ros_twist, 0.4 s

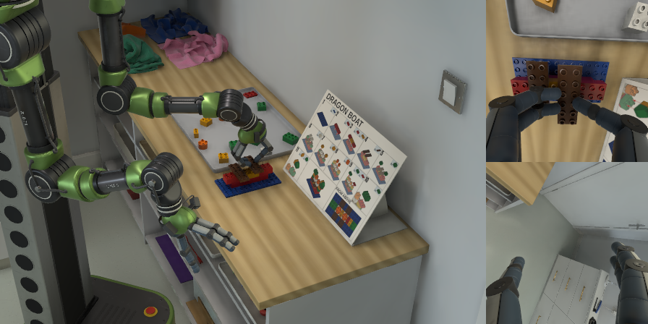R 560 -268 973, 75 -7 -66, 66 -5 75, 126, tips 0 -75 146, 12 74 147, -12 74 147. L 455 327 830, 0 0 -100, 75 66 0, 14, tips 0 16 129, 12 -16 131, -12 -15 130. Base. Camera 1057 -1452 2106, -28 78 -56, 94 33 0

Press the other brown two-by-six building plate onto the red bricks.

right_twist: {linear: {x: 0.000, y: 0.000, z: 0.000}, angular: {x: 0.00, y: 0.00, z: 0.00}}
right_gripper: {position: 0.126}
right_thumb: {thumb_x: 0.000, thumb_y: 0.000, thumb_z: 0.000}
right_index: {index_x: 0.000, index_y: 0.000, index_z: 0.000}
right_middle: {middle_x: 0.000, middle_y: 0.000, middle_z: 0.000}
left_twist: {linear: {x: -0.001, y: 0.002, z: -0.009}, angular: {x: 0.00, y: 0.00, z: 0.00}}
left_gripper: {position: 0.000}
left_thumb: {thumb_x: 0.000, thumb_y: 0.000, thumb_z: 0.000}
left_index: {index_x: 0.000, index_y: 0.000, index_z: 0.000}
left_middle: {middle_x: 0.000, middle_y: 0.000, middle_z: 0.000}
cmd_vel: {linear: {x: 0.000, y: 0.000}, angular: {z: 0.000}}
